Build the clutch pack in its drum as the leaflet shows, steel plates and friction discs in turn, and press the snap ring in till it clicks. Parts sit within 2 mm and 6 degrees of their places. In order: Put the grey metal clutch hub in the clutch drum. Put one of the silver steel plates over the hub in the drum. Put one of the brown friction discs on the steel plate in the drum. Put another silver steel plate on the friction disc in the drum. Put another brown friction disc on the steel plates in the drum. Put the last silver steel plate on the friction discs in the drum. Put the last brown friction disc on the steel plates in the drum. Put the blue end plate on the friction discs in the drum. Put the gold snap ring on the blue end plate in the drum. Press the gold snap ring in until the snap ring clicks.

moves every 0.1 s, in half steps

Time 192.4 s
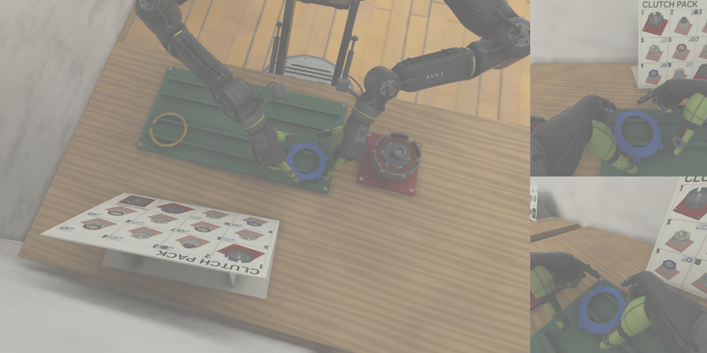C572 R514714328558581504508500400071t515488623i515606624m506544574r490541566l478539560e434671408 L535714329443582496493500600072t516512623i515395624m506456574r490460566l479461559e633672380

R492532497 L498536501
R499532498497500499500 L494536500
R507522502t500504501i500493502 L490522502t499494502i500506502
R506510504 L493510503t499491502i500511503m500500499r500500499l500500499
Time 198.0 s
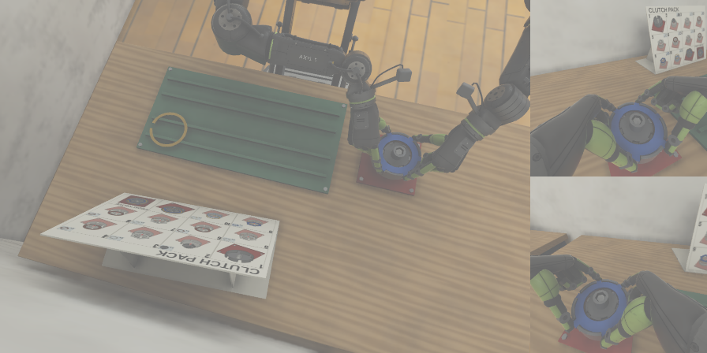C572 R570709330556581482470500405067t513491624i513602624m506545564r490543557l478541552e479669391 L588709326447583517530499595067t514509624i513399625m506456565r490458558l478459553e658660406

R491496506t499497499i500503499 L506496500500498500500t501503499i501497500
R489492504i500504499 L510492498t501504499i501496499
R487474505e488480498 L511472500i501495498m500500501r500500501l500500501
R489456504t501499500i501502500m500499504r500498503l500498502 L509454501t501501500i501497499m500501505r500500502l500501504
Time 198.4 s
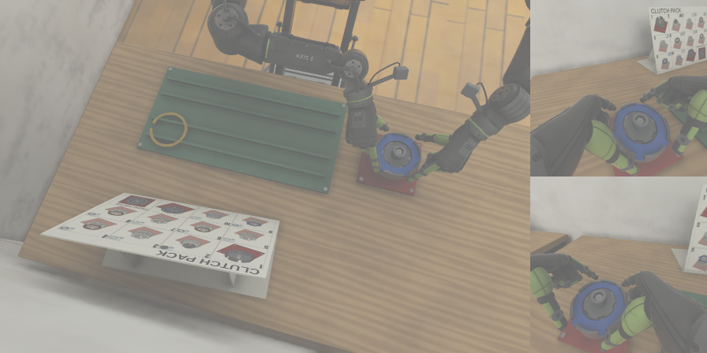C572 R569708331556581482470500405071t512489623i513606623m506545564r490543557l478541552e477668391 L590709325447583517530499595072t515513623i514396624m506456565r490458558l478459553e658660407

R493450505t502499500m500500506r500498504l501497503 L503450501m500500506
R497458503m500500506r500500504l500499505 L499458503m500500506r500503504l500500503
R498472501i501500500m500500506r500500504l500500504 L499472503m500500505r500502504l500500502
Rt501500500r500501503l500500502
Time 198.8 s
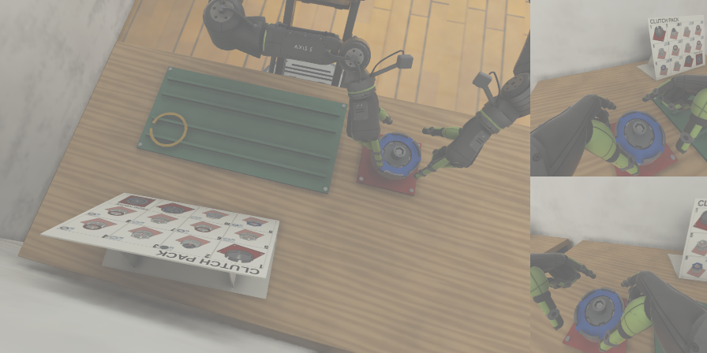C572 R568698331556581482470500405071t514488623i514605624m506544571r490541562l478539556e476664391 L591699325447583517530499596073t515513623i515394623m506457572r490460562l478460557e659658407

Ri501501500m500499503r500500502l501500502 Lm500500502r500500502l500500501
Rr500500502 Lr500500502l501500501
Rm500500501l501500502 Lr500500502
hold
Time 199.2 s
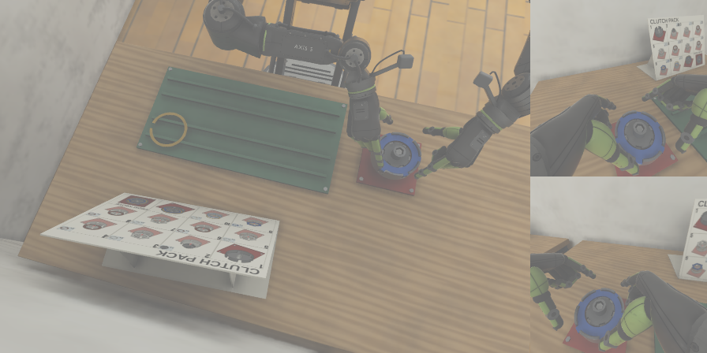C572 R568698331556581482470500405071t515488623i515606624m506544574r490541565l479539559e476664391 L591699325447583517530499596073t515513623i515394623m506457574r490460565l479460558e659658407

Rr500499501l500500501 L497498503l500501501
L495498504
Rr500499501
hold
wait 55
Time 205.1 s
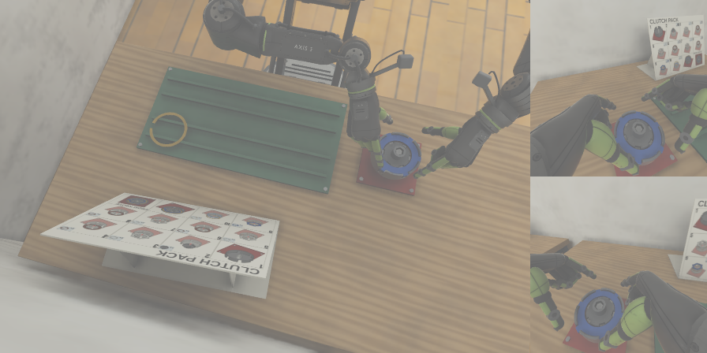C572 R568698331556581482470500405071t515488623i515606624m506544574r490540566l479539560e476664391 L591699325447583517530499596073t515513623i515394623m506457574r490460565l478461559e659658407

R473498508t500501500i500499500 L473496507t500498501i501502501
R445498513500498500500 L444496511
R418498515i500499500e423498513 L417496518498500501500i500502501e487500473
R403498517e413496519 L400496520498498501500e483498468
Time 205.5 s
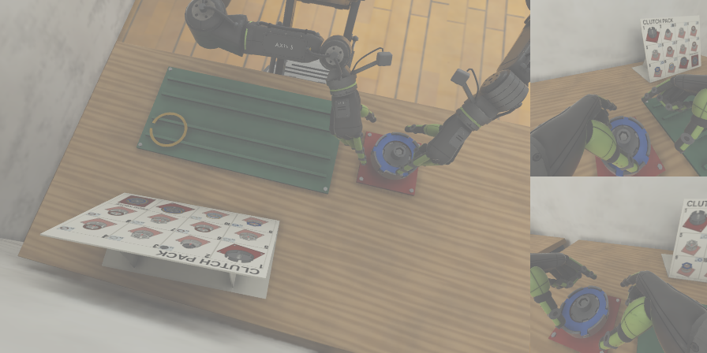C572 R555698333557581482471500404070t515489623i515604624m506544574r490540566l479539560e466664392 L578699327446583517529500596070t515511624i515396624m506457574r490460565l478461559e657658404

R398498519e407496526 L392496521
R398500519500498500500 L394496521
R398498519 L395496522501498502500
R400496518501498502500 L395496522
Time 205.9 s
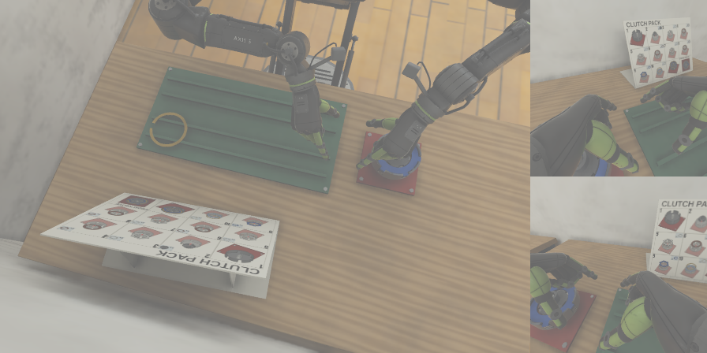C572 R533698336557581483472499404070t515489623i515604624m506544574r490540566l479539560e445664399 L555699331446582516528500596069t515511624i515396624m506457574r490460565l478461559e650660394

R398500519e417494552 L394498521
R398500519e418490558 L394496521
R398500519500498500500e424492563 L394496521498498501500
R398500519e428494567 L395498522
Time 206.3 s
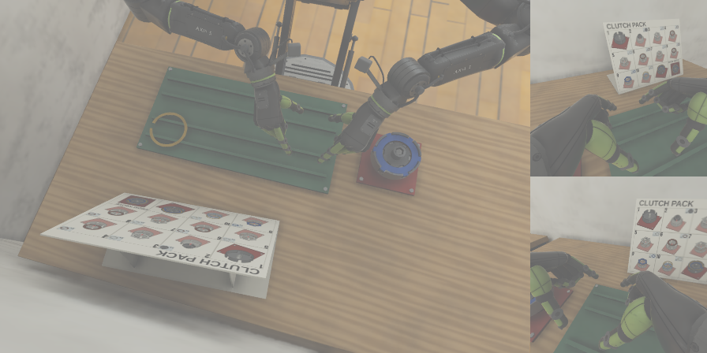C572 R511699340556581483473499404070t515489623i515604624m506544574r490540566l479539560e428663411 L532699334445582515528500596069t515511624i515396624m506457574r490460565l478461559e638661382

R398496519500498500500e437490568 L395496522
R398498519e444490570 L394496521500498500500
R398500519501498502500e447488573 L394498521501498502500
R397498517 L394498521499498503500
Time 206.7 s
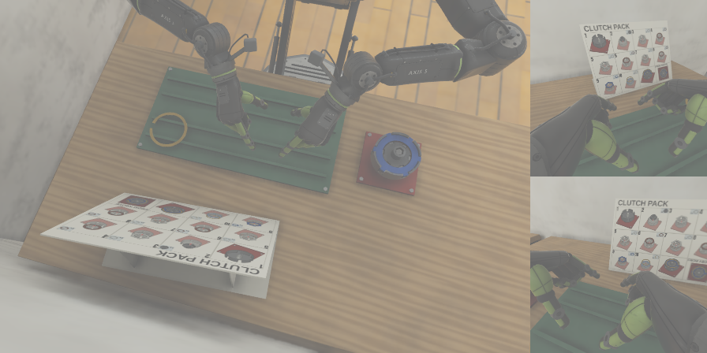C572 R489699343556582484474499404070t515489623i515604624m506544574r490540566l479539560e415661427 L509699338445582515527500596069t515511624i515396624m506457574r490460565l478461559e621664371

R399498516500498500500 L397498522e405506467
R397498517 L395498522498498501500
R400504518 L396502520
R402510518 L398510519
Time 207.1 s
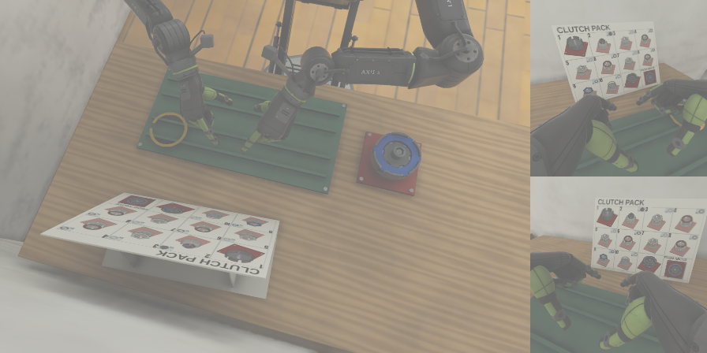C572 R467700347556581484474499403070t515489623i515604624m506544574r490540566l479539560e407659442 L486699342445582514526501597069t515511624i515396624m506457574r490460565l478461559e599666365

R403518517 L402516519e402512496
R407524515 L404522519e402510502
R413528515 L410524517e407514509
R415528514 L414528517e407516515
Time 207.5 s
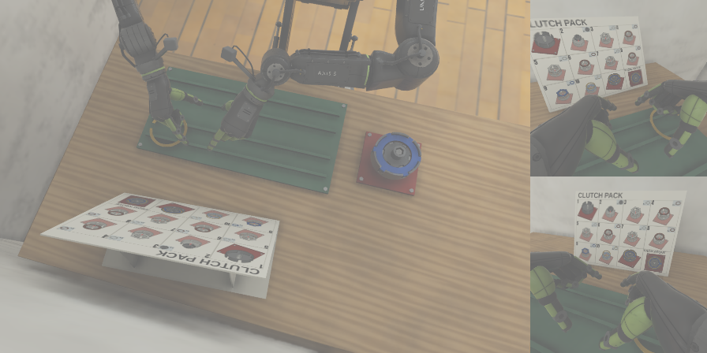C572 R446706350556581485475499403070t515489623i515604624m506544574r490540566l479539560e404660453 L465705345445582514526501597069t515511624i515396624m506457574r490460565l478461559e578668365

R418528515 L416528516e414516521
R420528515 L416528516e410514527
R420528515 L418528515e412514533
R422526514 L420528517e414512538
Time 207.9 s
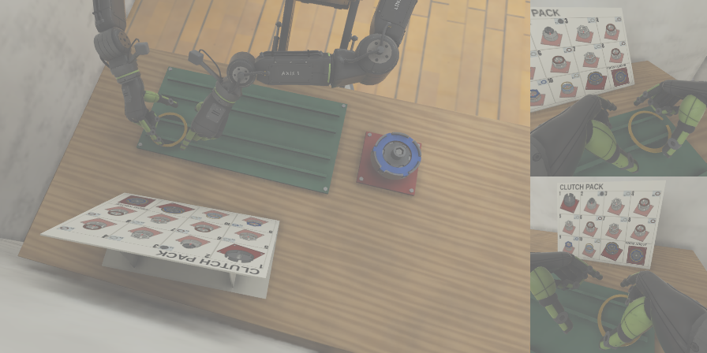C572 R428712353556581485475499403070t515489623i515604624m506544574r490540566l479539560e403662458 L447711348445582514526501597069t515511624i515396624m506457574r490460565l478461559e559671370

R436522512 L436522512
R454514510 L454514510
R478506504 L480506504501498502500
hold
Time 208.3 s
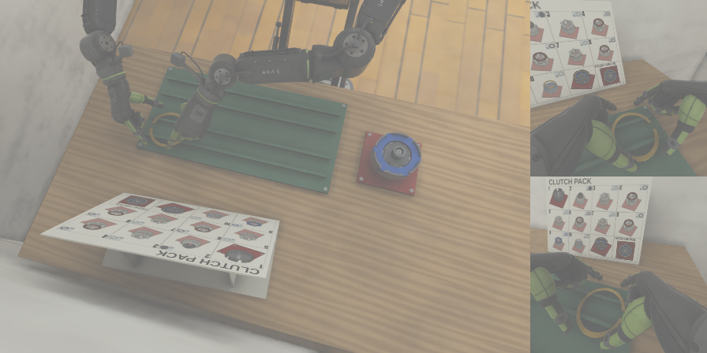C572 R419715354556581485475499403070t515489623i515604624m506544574r490540566l479539560e403663460 L438714350444582514525501597069t515511624i515396624m506457574r490460565l478461559e548673376

hold
hold
hold
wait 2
R505498502 L504498500
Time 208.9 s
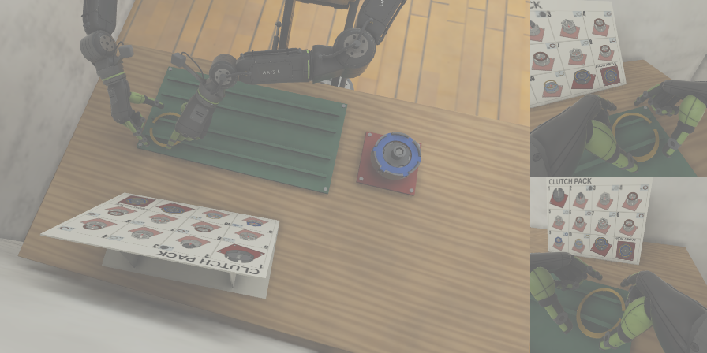C572 R420715354556581485475499403070t515489623i515604624m506544574r490540566l479539560e403663459 L438714350444582514525501597069t515511624i515396624m506457574r490460565l478461559e548673376

hold
hold
R503496501
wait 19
R500510506 L508514503
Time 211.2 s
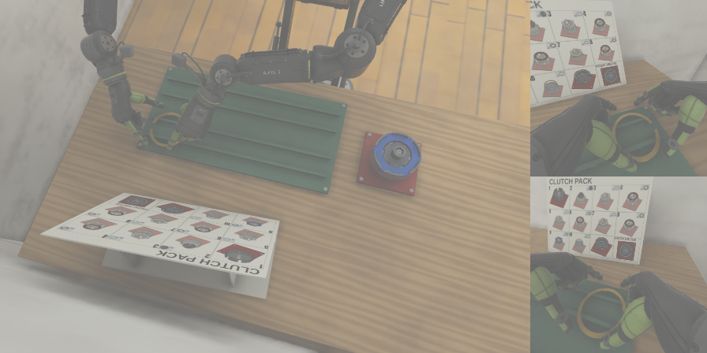C572 R420715354556581485475499403070t515489623i515604624m506544574r490540566l479539560e403663460 L438714349444582514525501597069t515511624i515396624m506457574r490460565l478461559e548673376

R499524509 L509532507499500498500
R503524507 L505530507
R510514503 L496516506
R511506500 L497508503
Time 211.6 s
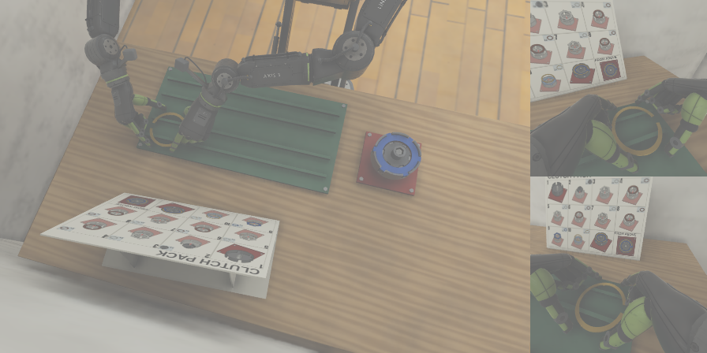C572 R420720355556581485475499403070t515489623i515604624m506544574r490540566l479539560e403665460 L438720350445582514525501597069t515511624i515396624m506457574r490460565l478461559e548676377

hold
hold
Rt500509501i499492501 Lt500492501i500505501
Rt500509502i499491502r500500499
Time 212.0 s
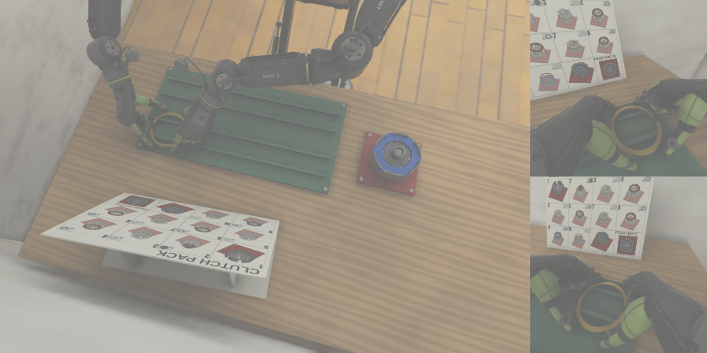C572 R421721355556581485475499403063t515493624i515600625m506544574r490540566l479539560e403665460 L438721350445582514525501597063t516506624i515399625m506457574r490460565l478461559e548676377

R503498501t500509502i500491502m500500497r500500497l500500498 L501498502i500507501
Rt500504501i500496501m501500500r499500500l501500500 Li500504501
Rt500505501i500495501m500500498r500500499l500500499 Lt500497501i500505501m500500498r500499498l501500498
Rm500500498r500501498l500501498 Lt500496501i500505501m500500497
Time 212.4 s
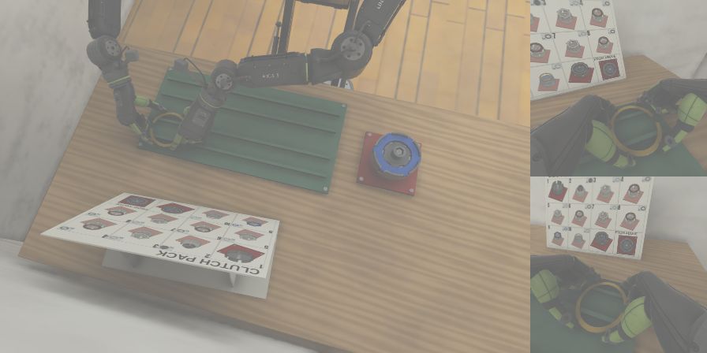C572 R420721355556581485475499403057t515497625i514596626m506544573r490540565l479539559e403665460 L438721350445582514525501597058t515503625i515403626m506457573r490460564l479461558e548676377

Rm500500497r500500497l500500498 Lm500500497r500500497l501500497
Rm500500497r500500497l500500498 Li500503500m500500497r500500497
Rr500501498l500500498 Lm500500497r500499498l500499498
Rm500500498
Lr500499499
hold
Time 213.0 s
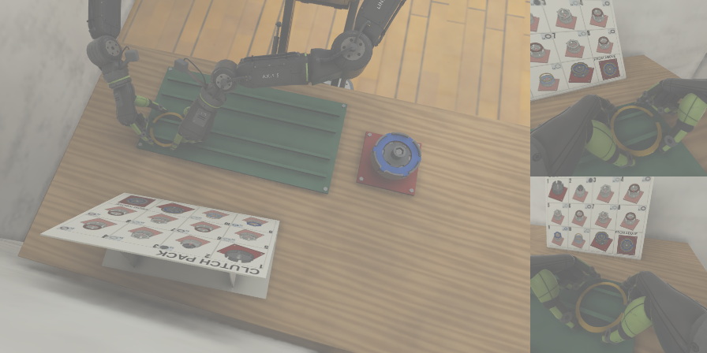C572 R421721355556581485475499403057t515497625i514596626m506544568r490541561l478540555e403665460 L438721350445582514525501597058t515503625i515404625m506456568r490459561l479460555e548676377

R503496501 L503496501
R503490501 L503490501
R504480500 L503480501
R507462502 L507462502e499478492
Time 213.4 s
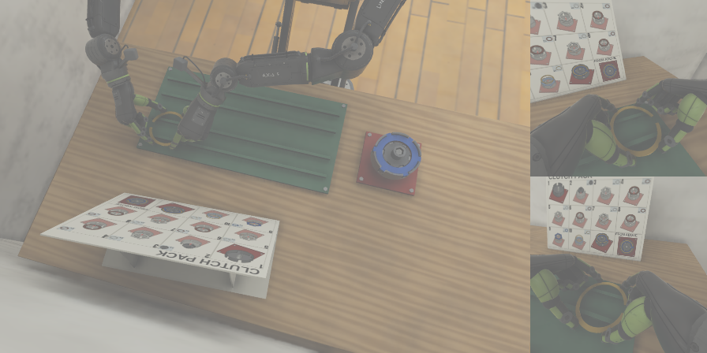C572 R421719355556581485475499403057t514497625i514596626m506544568r490541561l478540555e403665460 L438719350445582514525501597058t515503625i515404625m506457568r490459561l479460555e548675377

R513448501 L513450501e512472487
R535442497498500501500 L533444497e530476477
R555446493 L555446493e550478469
R567448489 L565448489e560476467
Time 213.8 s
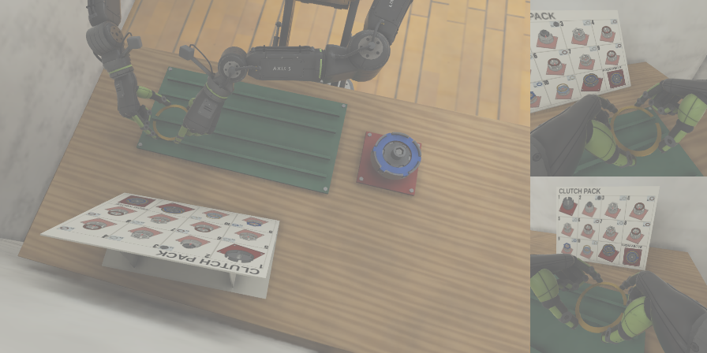C572 R428707354556581484475498403057t514497625i514596626m506544568r490541561l478540555e403661461 L446707349445582513525501597058t515503625i515404625m506457568r490459561l479460555e555670372

R565450489 L565452489e558480473
R553460494 L553460492e546480480
R539470495 L537470496
R521484498 L519484499
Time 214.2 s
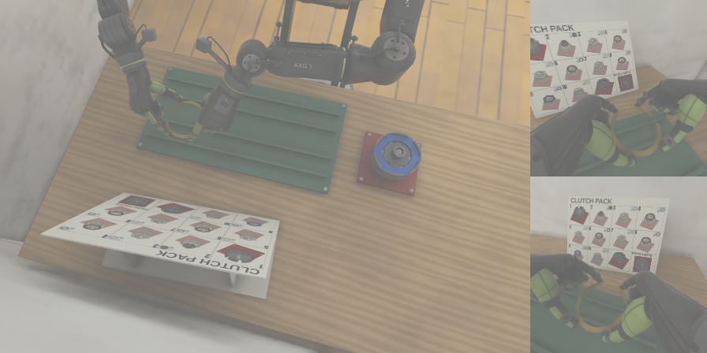C572 R438700352556582484475498403057t514498625i514596626m506544568r490541561l478540555e403659458 L456700348445582513525501597058t514503625i515404625m506457568r490459561l479460555e565666367

R509492501 L509494501t501496500i500504501
hold
hold
R513496499 L511498500
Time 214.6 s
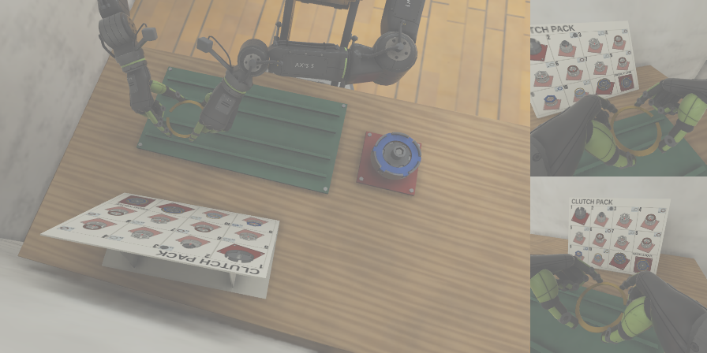C572 R439700352556581484475499403057t514498625i514596626m506544568r490541561l478540555e403659458 L456700348445582514525501597057t515502624i514404626m506457568r490459561l479460555e566666367

R523496497 L523498497
R537498496 L536498494
R547498494e503492480 L547498494
R559496492 L557496492
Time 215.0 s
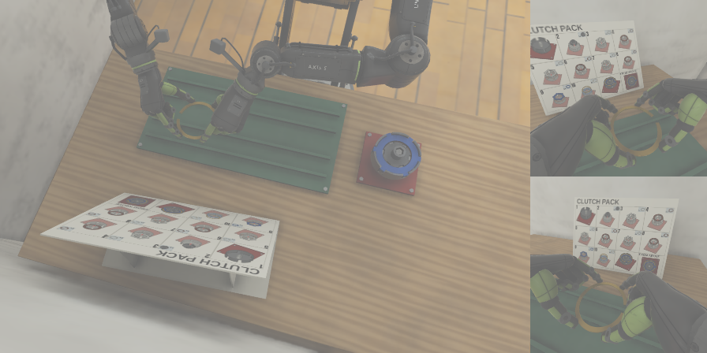C572 R446700350556581484475499403057t514498625i514596626m506544568r490541561l478540555e403658455 L464700346445582513525501597057t515502624i514404626m506457568r490459561l479460555e573666365

R567496491 L565496491
R574498490 L571498489e566498493
R575498489 L575498488e571496495
R577496489 L575496489e573496499
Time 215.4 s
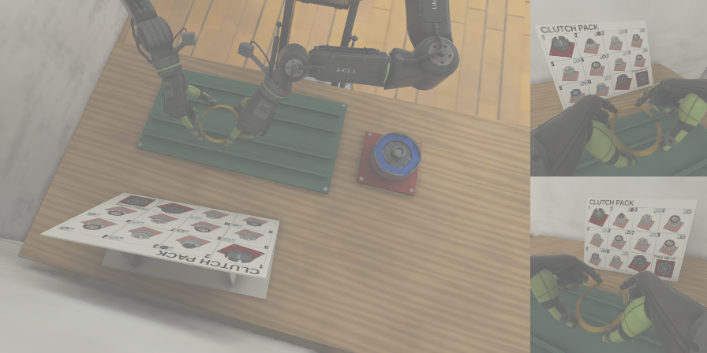C572 R462700348556581484475498403057t514498625i514596626m506544568r490541561l478540555e405658448 L479700344445582513525501597057t515502624i514404626m506457568r490459561l479460555e587666364

R578498491 L575498489e572502504
R577496489500498500500t502504500l501501500 L575496488e571496506
R575498489 L575498488
R575496489 L575498489
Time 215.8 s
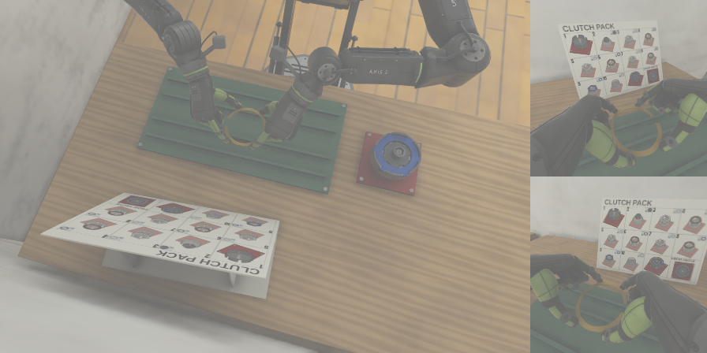C572 R478699345556581485475499403056t515498625i514596626m506544568r490542561l479540555e408659438 L495700341445582514525501597057t515503624i514404626m506457568r490459561l479460555e603666365

R578496491 L575498489
R577498489 L575498489
R577498489e535502441 L575498488e570490524
R575498489 L573498488e566488525
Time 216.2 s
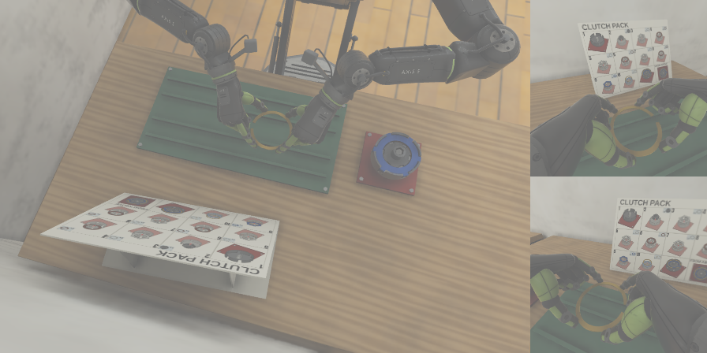C572 R494699343556582485475499403056t515498624i514596626m506544568r490542561l479540555e415661426 L511700339445582514525501597057t514503624i514404626m506457568r490459561l479460555e618665370

R575496489t500503501 L573496488e563492529
R575498489 L575498489e563494533
R575496489 L575498488e559492535
R575498489 L573500488e557488535
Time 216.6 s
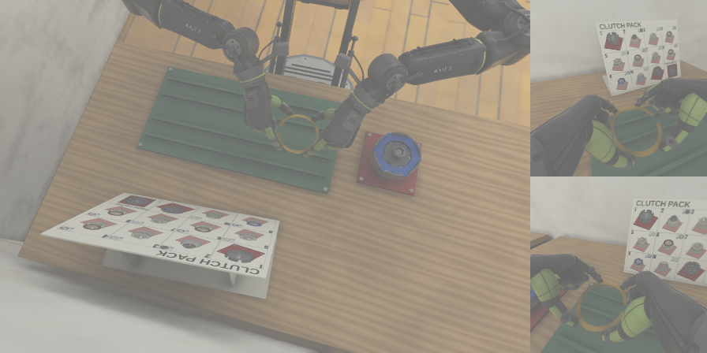C572 R510699340556581485475499403056t515498625i514596626m506544568r490542561l479540555e424661415 L528700336445582514525501597057t514503624i514405626m506457568r490459561l479460555e632663377

R574498490501500502500 L571498489
R574496490 L573496488
R573496488 L573496488
R574498490e559502459 L573498488
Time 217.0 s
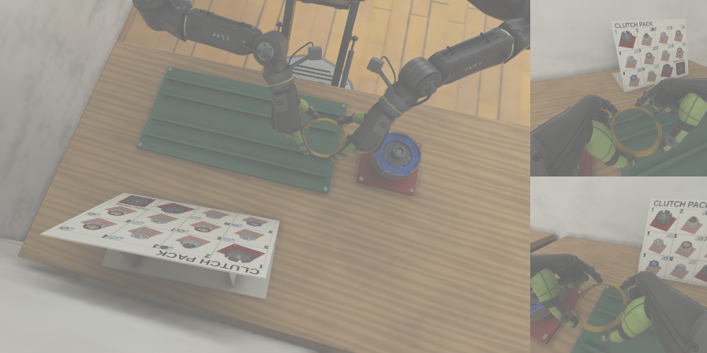C572 R526699337555582485475499403056t515498625i514596626m506544568r490542561l479540555e436663405 L543700333445582514525501597057t514503624i514405626m506457568r490459561l479460555e643661386

R574498490e562494460 L571498489
R574498490 L571498489
R574498490t499503500i501495501 L572500491
R573494488 L573496488
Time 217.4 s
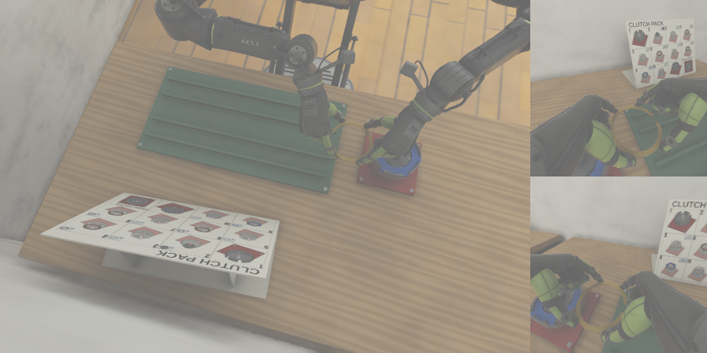C572 R540699335555582485475499403056t515498625i514596626m506544568r490542561l479540555e449663397 L557700331445582514525501597057t514503624i514405626m506457568r490459561l479460555e651660395

R573496488i502495501 L571498489t501494501i501503500
R574498490t501503500e568496477 L571498489
R572498491 L571496489
R572496491 L569496490
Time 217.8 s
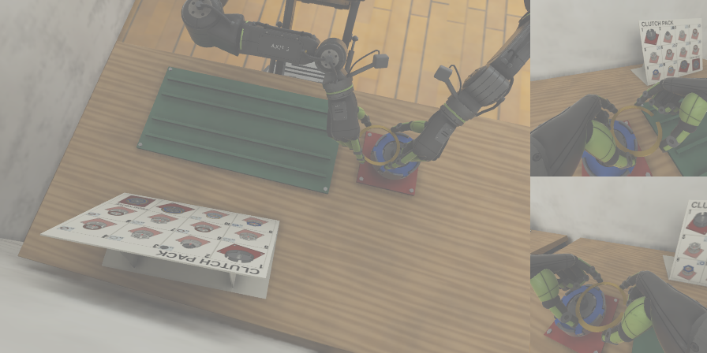C572 R556699332555582485475499403056t514499624i515596626m506544568r490542561l479540555e464663392 L574700328444582514525501597057t514503624i515405625m506457568r490459561l479460555e656659403

R569496490 L567498490t502496501
R561500491 L557502492t502497501i501502501
R547506494e556502495 L545506495m500500501r500500501l500500501
R527514498e533500497 L525514497t501495501i500503501
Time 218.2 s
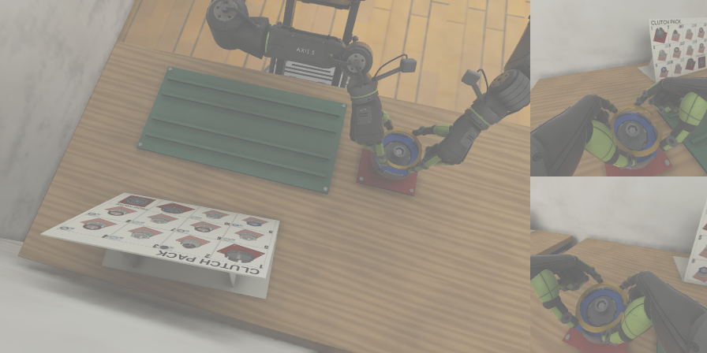C572 R570700330555582485475500403056t514498624i515596626m506544568r490542561l479540555e478663390 L588701326444582514525501597058t515503625i515404626m506457569r490459561l479460556e659658408

R511518500e515506500 L508518499
R501512502e509510501 L499514503t501494501r500500499
Lm500500499l501500499
hold
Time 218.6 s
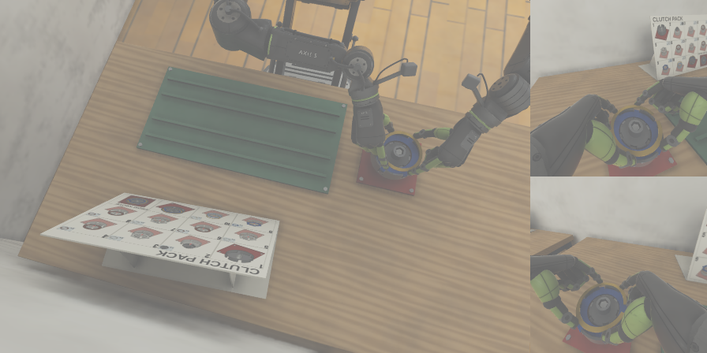C572 R571703329555582485475499403056t514498624i515596626m506544568r490542561l479540555e479664391 L588704326445582514525501597057t514503625i514404626m506456569r490459561l479460555e659658408

Li501504500
R501498504
R500502504499500496500t502503501i500496500 L494498502499500498500
R497506503498500494500 L494500502499500496500
R495508504499500492500 L493502503500502494500
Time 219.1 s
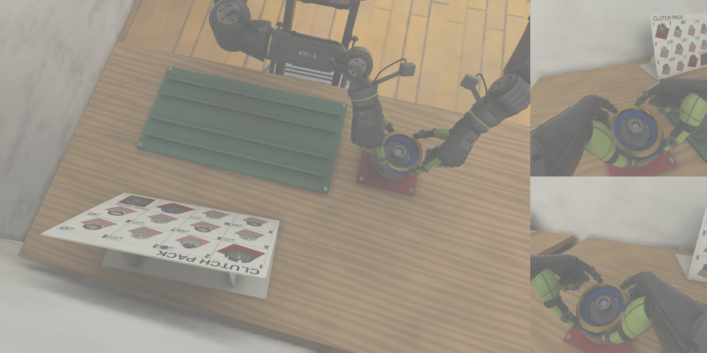C572 R571704330557581484475499403056t515498625i515596625m506544568r490542561l479540555e478666391 L588704326446583514525501597057t514503625i514405625m506457568r490459561l479460555e659658408

R495506504499500492500 L493502503499502492500
R497508503500500494500 L493504503
R499510503500502496500i500497501 L495506504499500496500t502497501i500502501
R499506503t500501500i500499500 L497504503499500496500t501499500i500501500
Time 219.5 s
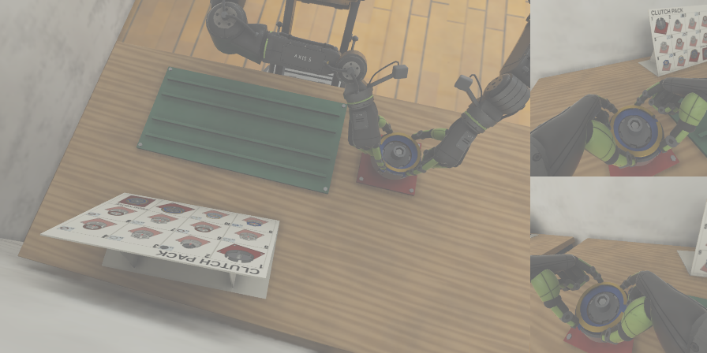C572 R571706330560578484474500403056t515498625i514596625m506544568r490542561l479540555e477669391 L588705326449585514526500596057t514503625i514404625m506457568r490459561l479460555e659658407

Rt500499500i500501500 Lt500501500i500499500
Rt500497500i500503500 Lt500503500i500497500
Rt500495500i500505500 Lt500505500i500495500
Rt501494499i501506499m500500503r500500502l500500502 Lt501506499i501494499m500500503r500500502l500500502
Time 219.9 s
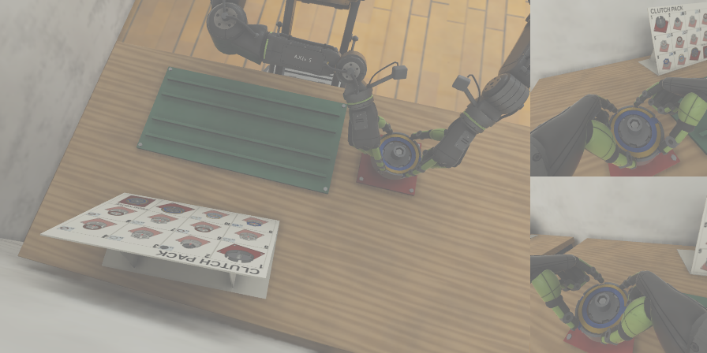C572 R571706330561578484474500403062t514495625i514600625m506544568r490542561l479540555e477669391 L587706326450586514526500596063t514506625i514400625m506457568r490459561l479460555e659658407

Rm500500504r500499503 Lt501503499m500500504r500501503l500501503
Ri501501500m500500505r500498503 Lt501501500m500500505r500501504
Rt500499500r500499503l500500502 Ll500501502
Lr500500502l500500502
